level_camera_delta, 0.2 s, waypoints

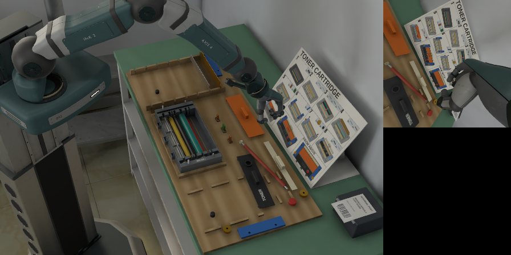R 249 1156 1179, 7 94 -34, 83 14 54, 13, tips 17 27 106, 17 67 108, 7 43 74. Base. Camera 1386, 0 71 71, 100 0 0

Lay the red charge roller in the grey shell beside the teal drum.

R500526499500500500500t500500500m500500500
